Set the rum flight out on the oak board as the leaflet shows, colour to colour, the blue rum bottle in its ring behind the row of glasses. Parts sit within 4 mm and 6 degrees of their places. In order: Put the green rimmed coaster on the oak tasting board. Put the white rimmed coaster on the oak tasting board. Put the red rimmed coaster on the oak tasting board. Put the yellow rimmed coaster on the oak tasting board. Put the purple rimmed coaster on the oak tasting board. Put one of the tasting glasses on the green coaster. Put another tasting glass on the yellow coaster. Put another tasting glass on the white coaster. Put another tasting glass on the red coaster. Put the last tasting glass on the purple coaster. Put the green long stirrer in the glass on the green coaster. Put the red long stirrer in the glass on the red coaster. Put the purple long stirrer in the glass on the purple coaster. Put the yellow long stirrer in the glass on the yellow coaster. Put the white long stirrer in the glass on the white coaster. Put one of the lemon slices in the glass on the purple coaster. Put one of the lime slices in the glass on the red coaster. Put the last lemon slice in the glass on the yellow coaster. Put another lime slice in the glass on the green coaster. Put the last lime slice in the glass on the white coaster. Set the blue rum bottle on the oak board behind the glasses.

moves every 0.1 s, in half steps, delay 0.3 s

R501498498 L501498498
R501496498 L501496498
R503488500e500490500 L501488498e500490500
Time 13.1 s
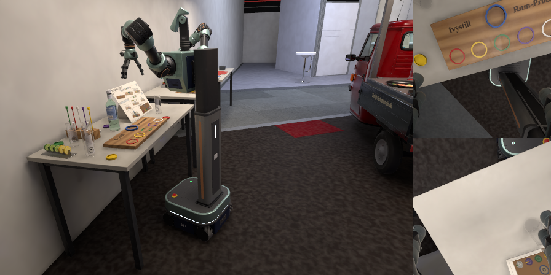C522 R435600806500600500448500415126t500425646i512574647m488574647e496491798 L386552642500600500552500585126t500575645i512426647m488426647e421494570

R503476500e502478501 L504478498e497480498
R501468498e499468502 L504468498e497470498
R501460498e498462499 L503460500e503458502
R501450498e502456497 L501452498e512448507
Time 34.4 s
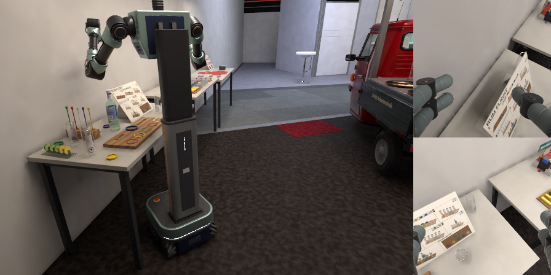C522 R417516798446564554570500571126t500425646i512574647m488574647e485546742 L307517729476564572595500532067t500543646i512459647m488459647e330546645

hold
R497498495
R502510497e497512500 L501510496e502512504
R506526499e497528500 L504526498e502528504
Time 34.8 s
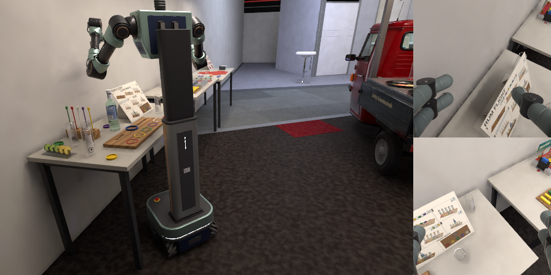C522 R418517799446564554570500571126t500425646i512574647m488574647e485546742 L308517730475564572595500532067t500543646i512459647m488459647e330546644

R506540499e497542498 L504540501e503542502
R503548500e499546494 L503546500e504546498
R500550497e501548493 L501550498e505548497
R500542497e500544497 L501542496e503544500
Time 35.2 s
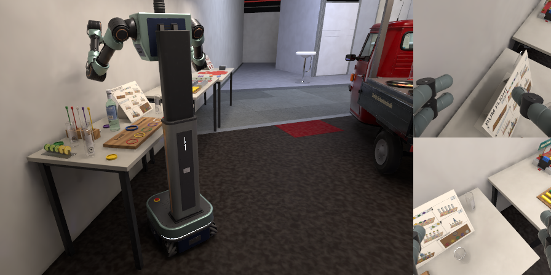C522 R418522799446564554570500571126t500425646i512574647m488574647e485551742 L308523729475564572595500532067t500543646i512459647m488459647e330551644

R501536496e496540502 L501536496e499540504
R502524497e491534508 L500524497e496534512
L501510498
hold
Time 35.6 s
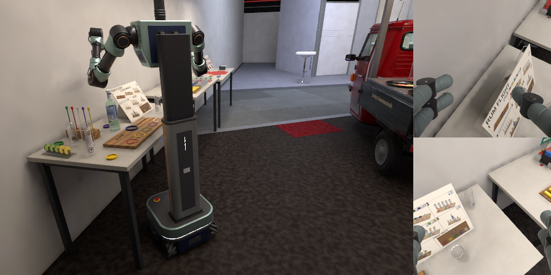C522 R418532799446564554570500571126t500425646i512574647m488574647e486561741 L308533729475564572595500532067t500543646i512459647m488459647e330561643

R501498498
hold
hold
L492512494500502500500
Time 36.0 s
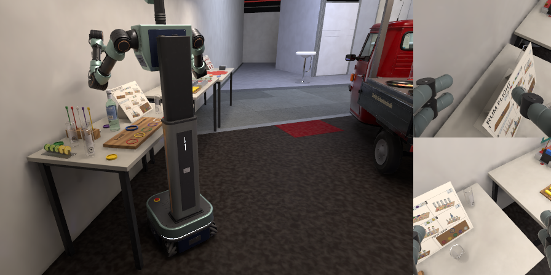C522 R418534799446564554570500571126t500425646i512574647m488574647e485563742 L308534730475565572595500532067t500543646i512459647m488459647e329563644

L483526489498502499500
L472542481496504499500
L463558473494506498500
L453570466492508497500
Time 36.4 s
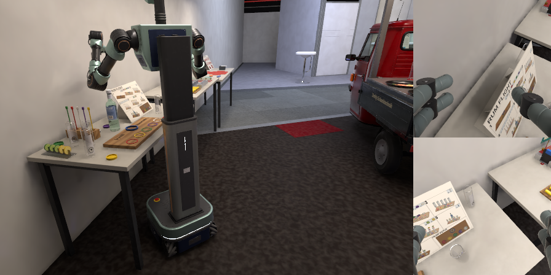C522 R418534799446564554570500571126t500425646i512574647m488574647e485563742 L306537729476565572595500532067t500543646i512459647m488459647e328563640

L448576459490510497500
L447576454487512497500
L451574449482512496500
L454568441477512494500
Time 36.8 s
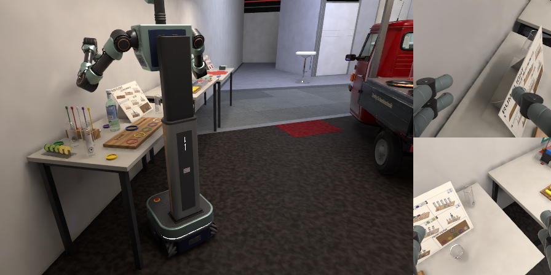C522 R418534799446564554570500571126t500425646i512574647m488574647e485563742 L297552722481570569597500526067t500543646i512459647m488459647e321558619

L458562434472512493500
L464554426468514495500
L472542425467514497500
L477534426465514496500
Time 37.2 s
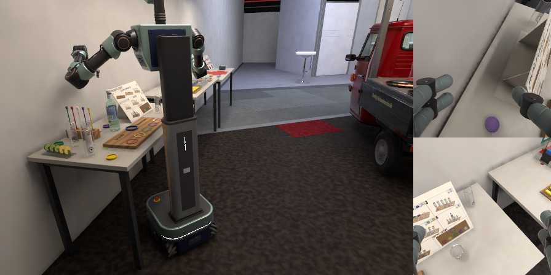C522 R418534799446564554570500571126t500425646i512574647m488574647e485563742 L286567710490581558599500517067t500543646i512459647m488459647e317549605

L483528428465512496500
L485524428466512499500
L487524426464510500500
L487526419463510499500
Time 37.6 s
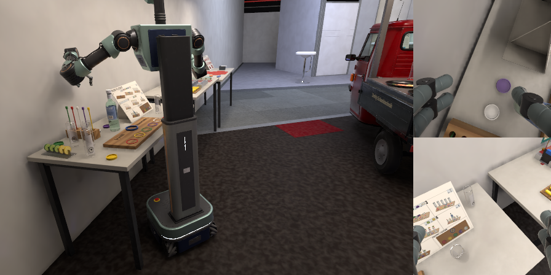C522 R418534799446564554570500571126t500425646i512574647m488574647e485563742 L281576693498593536600499507067t500543646i512459647m488459647e314544603

L487526419464508500500
L487528416463506502500
L488532412463506502500
L486538408466502501500
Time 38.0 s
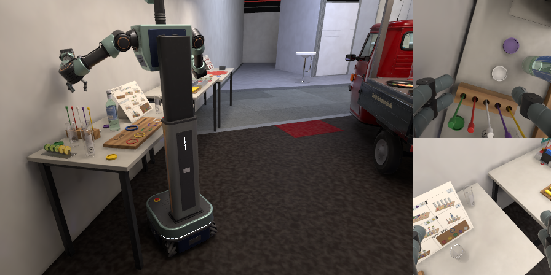C522 R418534799446564554570500571126t500425646i512574647m488574647e485563742 L277583676501599511600499499067t500543646i512459647m488459647e314543601

L483544411472498501500
L481552411474494500500
L480558416480490500500
L478564422487484500500
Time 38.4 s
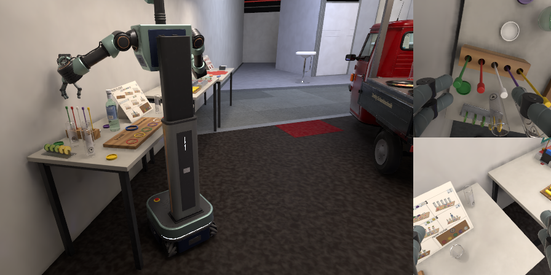C522 R418534799446564554570500571126t500425646i512574647m488574647e485563742 L274591656500599486600499498067t500543646i512459647m488459647e315541596

L475568427496480502500
L475574435503476502500
L473580441509470502500
L472582448512468504500
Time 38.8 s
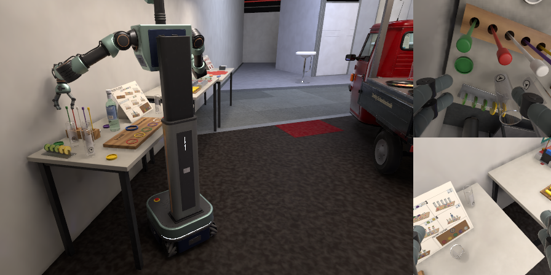C522 R418534799446564554570500571126t500425646i512574647m488574647e485563742 L268605639503597477600499509067t500543646i512459647m488459647e317539591

L473584453513468505500
L475580460517468508500
L477574467518470509500
L481566472517474508500
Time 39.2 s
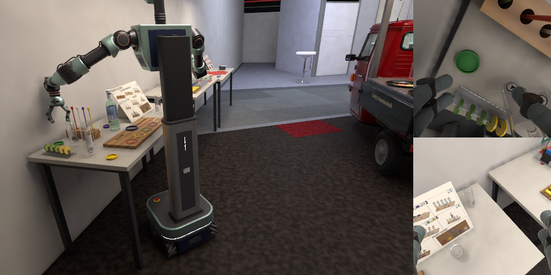C522 R418534799446564554570500571126t500425646i512574647m488574647e485563742 L262624627506599485595499532067t500543646i512459647m488459647e319543590

L486554482512478507500
L490540487509484507500
L495526493505492507500
L500512497502496504500
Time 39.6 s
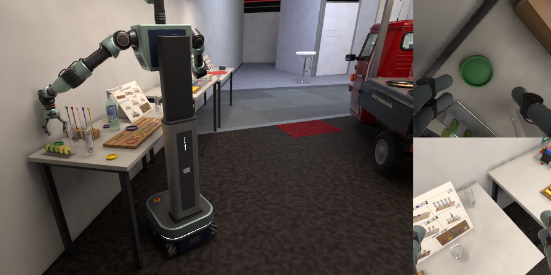C522 R418534798446564554570500571126t500425646i512574647m488574647e485563742 L257639622503600498586499550067t500543646i512459647m488459647e322549592

hold
L502496497500500500500
hold
L503498500
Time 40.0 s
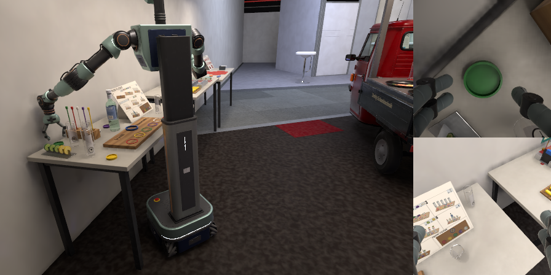C522 R418534799446564554570500571126t500425646i512574647m488574647e485563742 L256643621500600500584500554067t500543646i512459647m488459647e323550593

L503500500
L504510498
L507522498
L507534498
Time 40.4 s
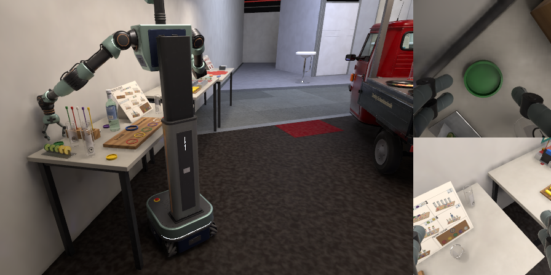C522 R418534799446564554570500571126t500425646i512574647m488574647e485563742 L256643621500600500584500554067t500543646i512459647m488459647e323551593

L504540498
L503534500
L503522500t500496500i500504500m500504500
L503510500t500495500i500505500m500505500
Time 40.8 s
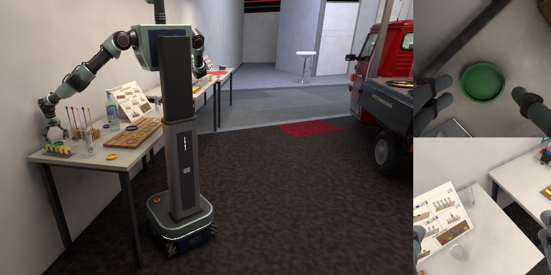C522 R418534799446564554570500571126t500425646i512574647m488574647e485563742 L257650620501600500584499554067t500543646i512459647m488459647e324555599

L503504500t500495500
Lt500495500i500505500m500505500
L504498498t500495500i500505500m500505500
Lt500495500i500505500m500505500
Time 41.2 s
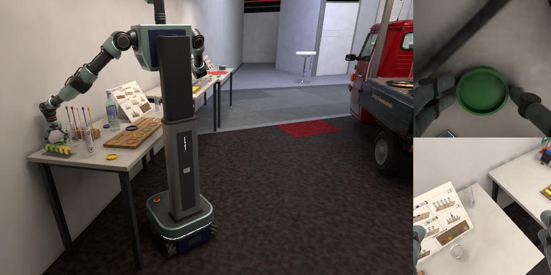C522 R418534799446564554570500571126t500425646i512574647m488574647e485563742 L257654621500600500584500554059t500539646i512463647m488463647e324557602

Lt500498500i500501500m500501500
Lt500494499i500504499m500504499
Lt500489498i500507499m500507499
L503496500t500488497i500509498m500509498
L503482500t500488497i500510498m500509498
L503468500500502500500m500510499
L507470498496508499500t500488498
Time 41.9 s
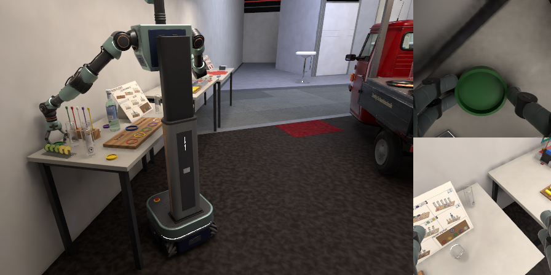C522 R418534799446564554570500571126t500425646i512574647m488574647e485563742 L257654621500600500584500554054t500536646i512465647m488465647e324557602

L512480497492514497500i500509499
L518486494489520494500
L517486491486526492500
L516484490483530492500
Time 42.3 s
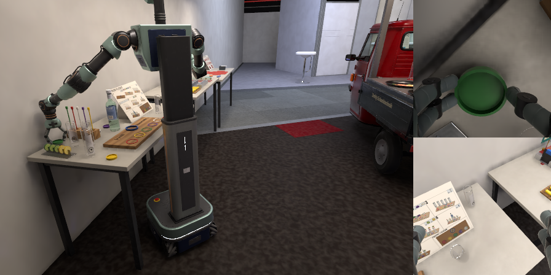C522 R418534798446564554570500571126t500425646i512574647m488574647e485563742 L258649620501600498587500550053t500535645i512465646m488465647e324554597

L515480491481532492500
L511476489479532494500
L507470488480532497500
L501464486477532497500
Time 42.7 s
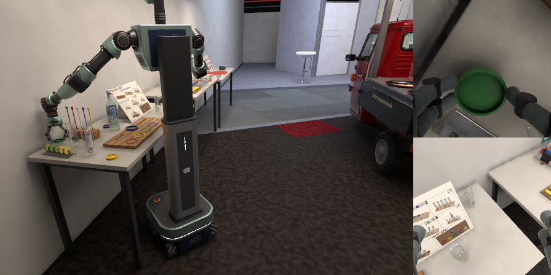C522 R418534799446564554570500571126t500425646i512574647m488574647e485563742 L261647618505599486595500532053t500535645i512465647m488465647e324555597

L497458488477530497500
L496448492478530498500
L497434495474528500500
L503420500476522502500
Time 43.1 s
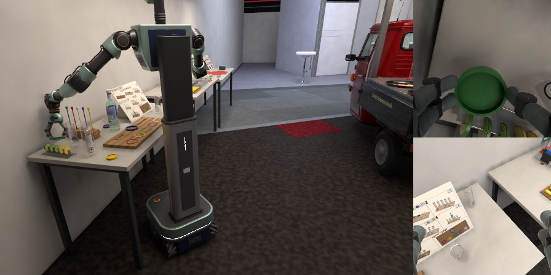C522 R418534799446564554570500571126t500425646i512574647m488574647e485563742 L261640615502595469600500508053t500535645i512465647m488465647e324554597

L511412506480512502500
L527412511484504500500
L546418519488494499500
L567428525493486499500
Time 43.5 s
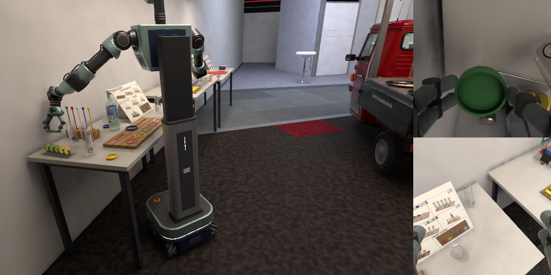C522 R418534799446564554570500571126t500425646i512574647m488574647e485563742 L261625615495589454599500490053t500535645i512465647m488465647e323550592

L583440530497482500500
L593460530501478498500
L601476530504474498500
L605492531508474499500
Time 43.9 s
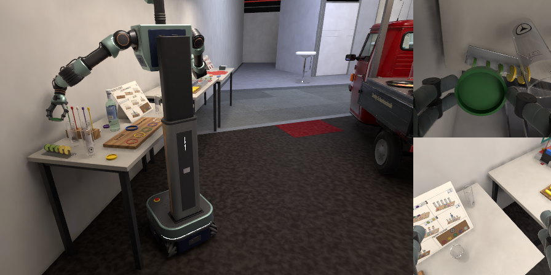C522 R418534799446564554570500571126t500425646i512574647m488574647e485563742 L272609619497585447600500494053t500535645i512465647m488465647e320541587

L606508530511474499500
L606524527513474500500
L604536526517474501500
L598546524519478502500
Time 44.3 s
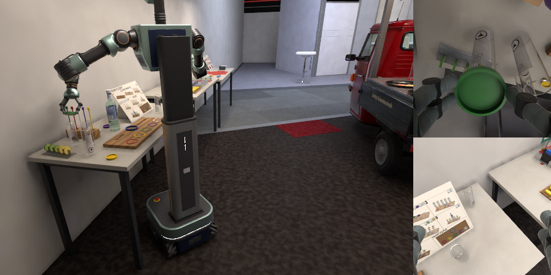C522 R418534799446564554570500571126t500425646i512574647m488574647e485563742 L293605626505587451599501511053t500535645i512465647m488465647e319536583

L594554520520480503500
L592560516523480506500
L589564513527482508500
L586564514530484511500
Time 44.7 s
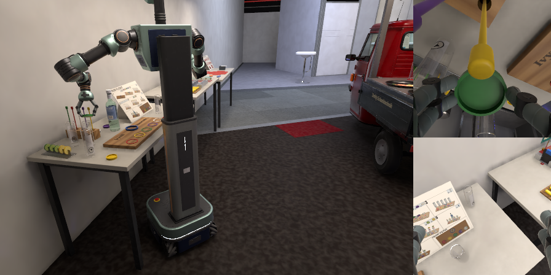C522 R418534799446564554570500571126t500425646i512574647m488574647e485563742 L314614632511592462596500527053t500535645i512465647m488465647e326540578

L584560513531484512500
L572546508527488511500
L561534507524490511500
L543522506518492509500
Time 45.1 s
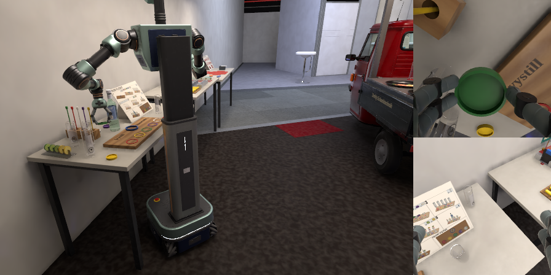C522 R418534799446564554570500571126t500425646i512574647m488574647e485563742 L333628636508598483592500540053t500535645i512466647m488465647e342548569

L526510503511496506500
L512504501506498502500
hold
hold
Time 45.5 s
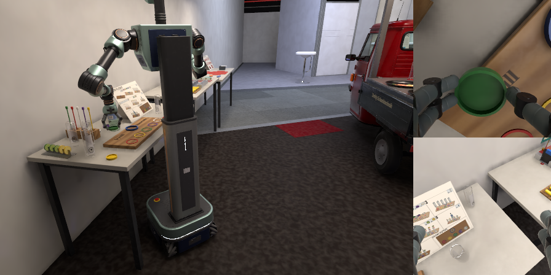C522 R418534799446564554570500571126t500425646i512574647m488574647e484563742 L344635638501600498589500546053t500535645i512466647m488465647e358552564

hold
B500499499
B497497492
L503498500 B492493480
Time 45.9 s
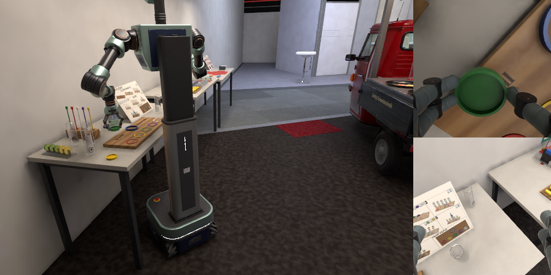C522 R418534799446564554570500571126t500425646i512574647m488574647e484563742 L345636638500600500588500547053t500535645i512466647m488465647e359552564

B486488466
B480484453
B475481441
B473479434
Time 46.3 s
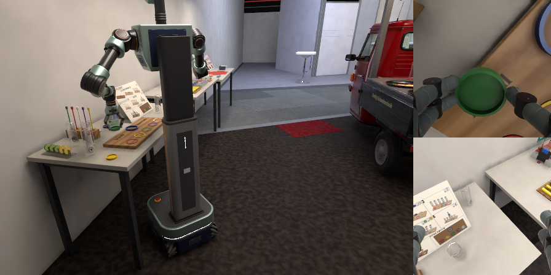C522 R426534799448565556573500568126t500425646i512574647m488574647e494563738 L347636641501600500590499543053t500535645i512466647m488465647e359552567

B471477429
B470477427
B470477428
B473479433
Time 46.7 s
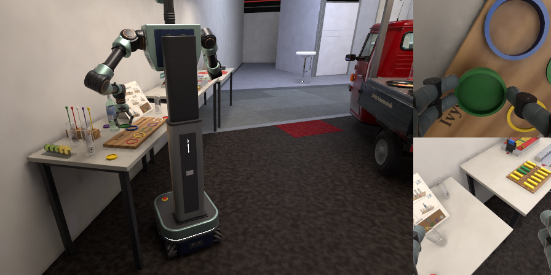C522 R469534793459564565584500554126t500425646i512574647m488574647e526563721 L363635653500600500597500526053t500535645i512466647m488465647e360552579

B476481440
B480484450
L496500499500500500500 B485487462
B491492478
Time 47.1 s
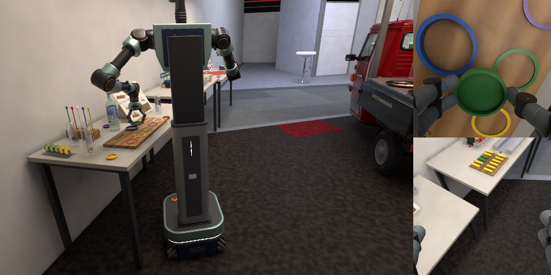C522 R515534778473564572594500535126t500425646i512574647m488574647e554563696 L381635663500600500600500505053t500535645i512466647m488465647e363552591

B497497492
hold
hold
hold
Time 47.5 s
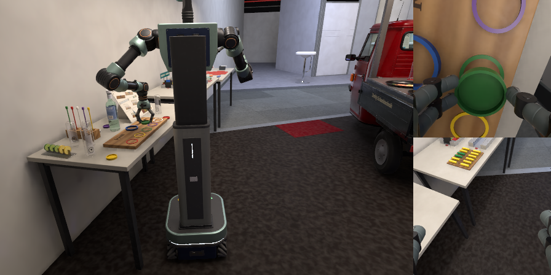C522 R536534767480564574597500526126t500425646i512574647m488574647e563563685 L391635666500600500600500496053t500535645i512466647m488465647e365552595

L502498497
hold
hold
hold
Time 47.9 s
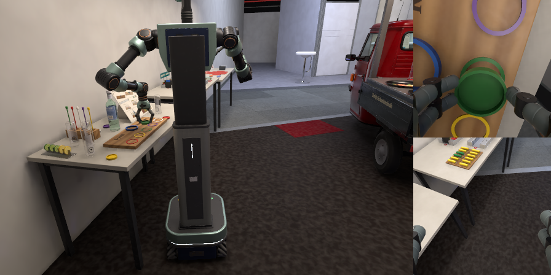C522 R534534768480564574597500526126t500425646i512574647m488574647e563563686 L390636667500600500600500496053t500535645i512466647m488465647e365552595

hold
L500504497500496500500
L501510493500492500500
L501520493500492500500
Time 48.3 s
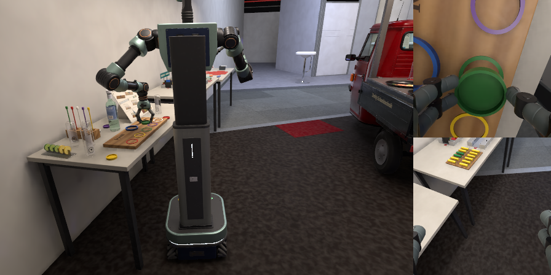C522 R534534768480564574597500526126t500425646i512574647m488574647e563563686 L390635666500600500600500496053t500535645i512466647m488465647e365552595

L499530494500492500500
L500528497500494500500
L501520498t500489498m500511497
hold
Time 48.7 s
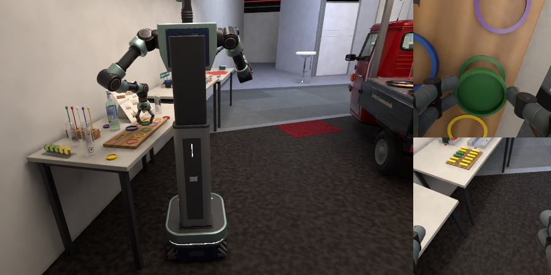C522 R534534768480564574597500526126t500425646i512574647m488574647e563563686 L390639665500600500600500501053t500535645i512466647m488465647e369555593

hold
hold
L500506497503500502500
L501512498
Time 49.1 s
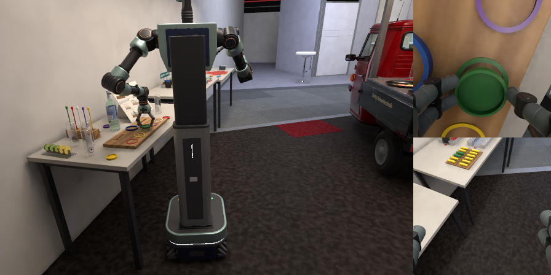C522 R534534768480564574597500526126t500425646i512574647m488574647e563563686 L390643665500600500600500503053t500535645i512466647m488465646e372557593

L501512498
L500510500502500501500
L501510498
L501508498t500491499i500506499m500508499
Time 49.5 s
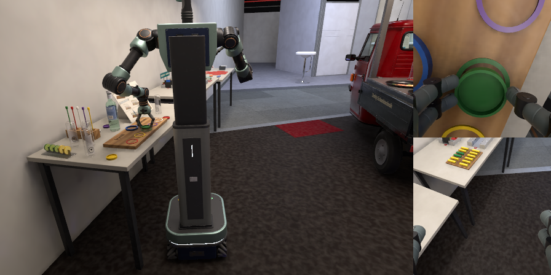C522 R534534768480564574597500526126t500425646i512574647m488574647e563563686 L390645665499600501600501503053t500535645i512466647m488465646e375558592

L501504498t500497500i500502500m500503500
L500502497t500501500i500499500m500499500
Lt500502500i500498500m500498500
Lt500503500i500496500m500496500
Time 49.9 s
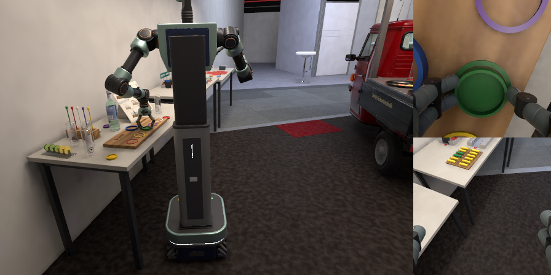C522 R534534768480564574597500526126t500425646i512574647m488574647e563563686 L390647665499600501600501503053t500536645i512466647m488465646e377560592

Lt500504500i500495500m500495500
L498500499t500504500i500493500m500494500
Li500493500m500497500
L500498500t500502500m500498500
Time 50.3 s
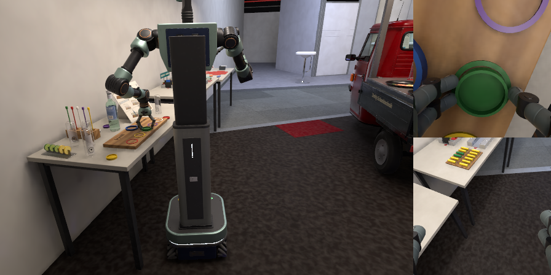C522 R535534768480564574597500526126t500425646i512574647m488574647e563563686 L390647665499600501600501503058t500539646i512465646m488463646e377560592

L501484498i500498500
L500470500
L498466516499498502500
L494468536496496499500
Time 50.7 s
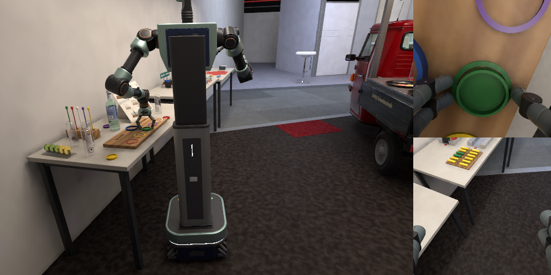C522 R534534768480564574597500526126t500425646i512574647m488574647e563563686 L390647665499600501600501503067t500542646i512458646m488459646e376559592

L489464560493494499500
L481462576491494498500
L473456586488492499500
L468452587488492499500
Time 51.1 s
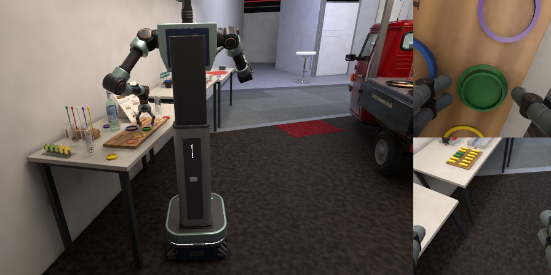C522 R534534768480564574597500526126t500425646i512574647m488574647e563563686 L389640671499600499600501505067t500542646i512458646m488459646e371561599

L462448584491494498500
L456446580491496498500
L445446574493496499500
L438448566493496499500
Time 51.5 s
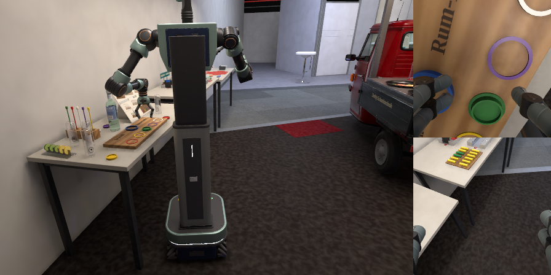C522 R534534768480564574597500526126t500425646i512574647m488574647e563563686 L383630690500600491599501510067t500542646i512458646m488459646e366566619

L428450560494498501500
L422454551496500499500
L414454542496500499500
L409456533
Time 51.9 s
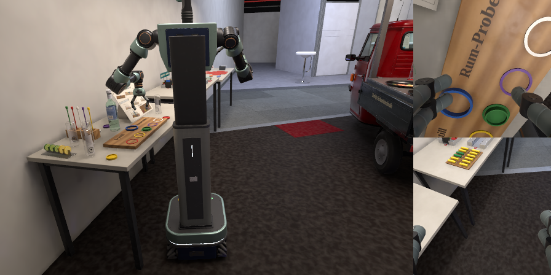C522 R534534768480564574597500526126t500425646i512574647m488574647e563563685 L371619706502599485599500513067t500542646i512458646m488459646e359563637

L406460523
L403462513499502502500
L399464505
L398470497500502500500
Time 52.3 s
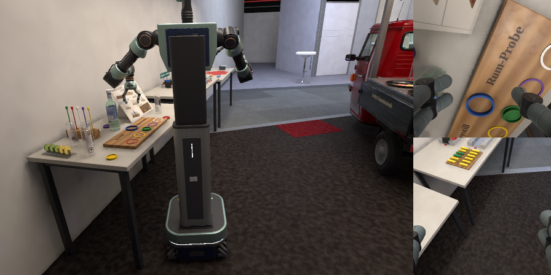C522 R534534768480564574597500526126t500425646i512574647m488574647e563563685 L351610715503598483599500513067t500542646i512458646m488459646e352554645

L399476487500504500500
L396482477502504501500
L403492468503504502500
L405502459505504504500
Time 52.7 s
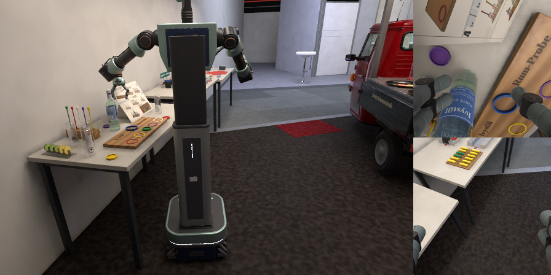C522 R534534768480564574597500526126t500425646i512574647m488574647e563563685 L329603715503598482599499512067t500542646i512458646m488459646e346545649

L414522451506504502500
L425540444507504501500
L443558440509504502500
L458570437510504503500
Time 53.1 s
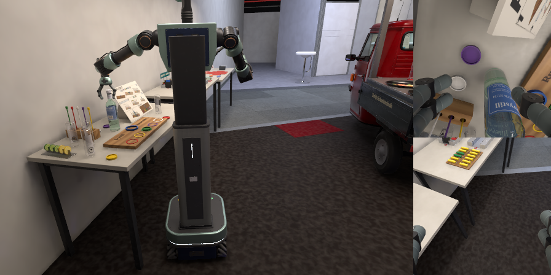C522 R534534768480564574597500526126t500425646i512574647m488574647e563563685 L308603708502599484600500509067t500542646i512458646m488458646e341537646

L476576436510504503500
L488580435510502500500
L496580434510502500500
L502578433509502502500
